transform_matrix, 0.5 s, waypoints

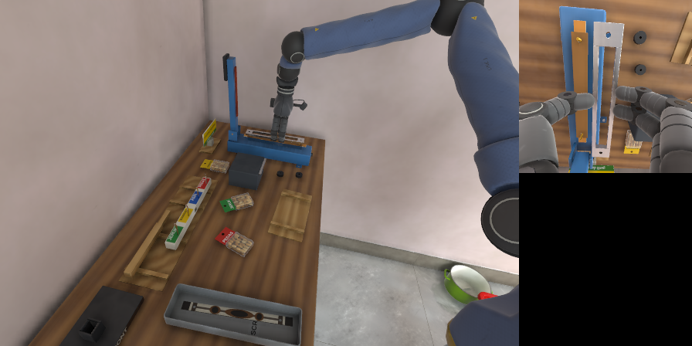R 396 -905 124, 1 1 -100, 39 92 1, 28, tips 0 -28 159, 15 23 160, -15 23 160. Base. Camera 683 -2 679, -19 -76 -62, -98 18 7
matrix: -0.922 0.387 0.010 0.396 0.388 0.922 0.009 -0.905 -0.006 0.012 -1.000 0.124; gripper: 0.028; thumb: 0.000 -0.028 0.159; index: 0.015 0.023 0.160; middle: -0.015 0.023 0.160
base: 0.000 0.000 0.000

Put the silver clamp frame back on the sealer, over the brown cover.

matrix: -0.922 0.388 0.008 0.390 0.388 0.922 -0.004 -0.925 -0.009 -0.001 -1.000 0.114; gripper: 0.013; thumb: 0.000 -0.015 0.153; index: 0.015 0.013 0.156; middle: -0.015 0.012 0.156
